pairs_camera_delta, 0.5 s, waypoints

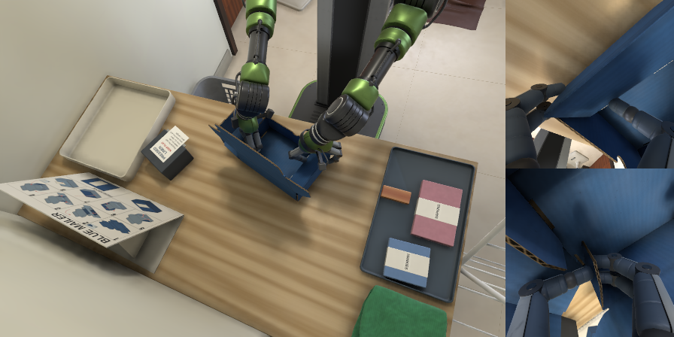R -7 -63 974, 10 72 69, 40 60 -69, 0, tips 0 -4 123, 12 9 131, -12 11 129. L 190 -26 913, 18 40 90, -98 12 15, 53, tips 0 34 128, 12 -40 136, -12 -34 129. Base. Camera 884, -19 -39 -90

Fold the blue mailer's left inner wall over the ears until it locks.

R: position x=+0 y=+3 z=+10 rotation rx=+0.6 ry=+0.6 rz=+0.0 thumb thumb_x=+0 thumb_y=+13 thumb_z=-8 index index_x=+0 index_y=-17 index_z=-11 middle middle_x=+0 middle_y=-18 middle_z=-8 | L: position x=-7 y=-3 z=-19 rotation rx=-0.7 ry=-2.4 rz=-5.8 grip=+9 thumb thumb_x=+0 thumb_y=+6 thumb_z=+9 index index_x=+0 index_y=-4 index_z=+8 middle middle_x=+0 middle_y=-5 middle_z=+9 | base forward=+0 left=+0 turn_left=+0.0
